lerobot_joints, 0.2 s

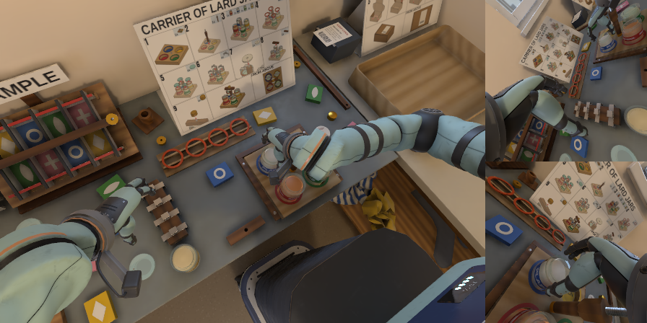R joints 52 23 -60 110 62 -130 129, 440 -26 93, 0 -1 -100, 99 -16 1, 68, tips 12 -1 105, 18 79 106, 3 79 105. L joints 67 100 -73 126 102 -40 12, 415 295 205, 1 0 -100, -76 65 0, 75, tips 13 4 104, 18 -83 105, 3 -83 106. Torso joints 279. Base. Camera 255 210 656, 33 -25 -91, -51 -86 6
{"right_j1.pos": 51.6, "right_j2.pos": 23.5, "right_j3.pos": -59.6, "right_j4.pos": 110.4, "right_j5.pos": 62.1, "right_j6.pos": -129.7, "right_j7.pos": 129.2, "right_grip.pos": 84, "right_thumb_x.pos": 12.4, "right_thumb_y.pos": -1.0, "right_thumb_z.pos": 104.5, "right_index_x.pos": 18.0, "right_index_y.pos": 79.1, "right_index_z.pos": 105.5, "right_middle_x.pos": 3.0, "right_middle_y.pos": 79.4, "right_middle_z.pos": 105.5, "left_j1.pos": 66.7, "left_j2.pos": 100.3, "left_j3.pos": -72.8, "left_j4.pos": 125.9, "left_j5.pos": 102.4, "left_j6.pos": -39.8, "left_j7.pos": 12.3, "left_grip.pos": 93, "left_thumb_x.pos": 12.6, "left_thumb_y.pos": 4.3, "left_thumb_z.pos": 104.5, "left_index_x.pos": 18.2, "left_index_y.pos": -83.1, "left_index_z.pos": 105.2, "left_middle_x.pos": 3.2, "left_middle_y.pos": -83.2, "left_middle_z.pos": 105.5, "t1.pos": 279.5, "forward.pos": 0.0, "left.pos": 0.0, "turn_left.pos": 0.0}

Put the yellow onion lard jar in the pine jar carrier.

{"right_j1.pos": 54.0, "right_j2.pos": 22.9, "right_j3.pos": -53.7, "right_j4.pos": 114.4, "right_j5.pos": 73.6, "right_j6.pos": -142.0, "right_j7.pos": 134.1, "right_grip.pos": 84, "right_thumb_x.pos": 12.4, "right_thumb_y.pos": -0.9, "right_thumb_z.pos": 104.5, "right_index_x.pos": 18.0, "right_index_y.pos": 79.3, "right_index_z.pos": 105.5, "right_middle_x.pos": 3.1, "right_middle_y.pos": 79.6, "right_middle_z.pos": 105.5, "left_j1.pos": 64.7, "left_j2.pos": 100.3, "left_j3.pos": -72.7, "left_j4.pos": 124.9, "left_j5.pos": 112.0, "left_j6.pos": -38.9, "left_j7.pos": -4.7, "left_grip.pos": 94, "left_thumb_x.pos": 12.7, "left_thumb_y.pos": 4.8, "left_thumb_z.pos": 104.5, "left_index_x.pos": 18.1, "left_index_y.pos": -83.3, "left_index_z.pos": 105.3, "left_middle_x.pos": 3.3, "left_middle_y.pos": -83.9, "left_middle_z.pos": 105.4, "t1.pos": 279.0, "forward.pos": 0.0, "left.pos": 0.0, "turn_left.pos": 0.0}
